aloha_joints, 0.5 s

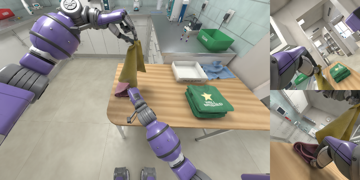R joints 24 6 -32 106 -21 -27 26, 505 34 830, 60 24 -77, 71 28 64, 5, tips 15 32 124, 15 61 125, 6 43 74, -10 40 66. L joints 94 29 -44 73 128 -73 -59, 545 7 1152, -6 -67 -74, 6 73 -68, 0, tips 18 -41 123, 16 -57 125, 6 -45 63, -11 -43 56. Torso joints 434. Base. Head 0 52. Camera 161 0 1310, 62 0 -78, 0 -100 0
[1.646, 0.502, -0.774, 1.281, 2.242, -1.270, -1.024, 0.00, 0.018, -0.041, 0.123, 0.016, -0.057, 0.125, 0.006, -0.045, 0.063, -0.011, -0.043, 0.056, 0.414, 0.110, -0.561, 1.852, -0.375, -0.466, 0.454, 0.05, 0.015, 0.032, 0.124, 0.015, 0.061, 0.125, 0.006, 0.043, 0.074, -0.010, 0.040, 0.066, 0.434, 0.000, 0.000, 0.000, -0.002, 0.902]

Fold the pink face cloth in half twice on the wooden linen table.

[1.646, 0.502, -0.774, 1.281, 2.242, -1.270, -1.024, 0.00, 0.017, -0.056, 0.117, 0.019, -0.039, 0.118, 0.006, -0.045, 0.063, -0.011, -0.043, 0.055, 0.414, 0.110, -0.561, 1.852, -0.375, -0.466, 0.454, 0.05, 0.015, 0.033, 0.124, 0.015, 0.062, 0.125, 0.006, 0.043, 0.074, -0.010, 0.040, 0.066, 0.434, 0.000, 0.000, 0.000, -0.001, 0.902]
